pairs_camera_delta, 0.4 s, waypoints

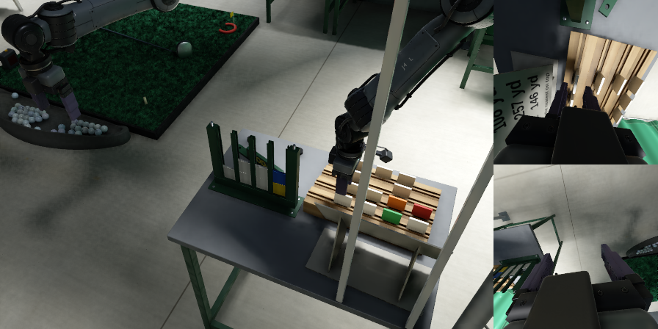R -474 -140 1094, 6 69 72, -90 -28 34, 94. L 259 54 1157, 5 69 72, 47 -65 59, 32. Base. Camera 1022, -6 -69 -72

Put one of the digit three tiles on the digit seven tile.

R: position x=+0 y=+0 z=+0 | L: position x=+4 y=+8 z=+5 rotation rx=-0.2 ry=-0.1 rz=+0.0 | base forward=+0 left=+0 turn_left=+0.0
